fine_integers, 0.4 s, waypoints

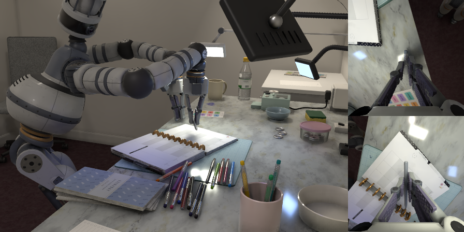R 400 -383 72, 0 3 -100, 93 -37 -2, 8. L 446 -183 24, 8 -19 -98, -41 89 -20, 10. Camera -156 -1405 432, 41 87 -29, 91 -42 0
40015,-38270,7165,-25769,-17449,-242,788,44563,-18298,2440,-6663,30122,-3112,986

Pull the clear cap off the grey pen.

39557,-38704,4045,-25700,-18006,-78,27,44648,-18310,2049,-6663,30088,-3132,2500
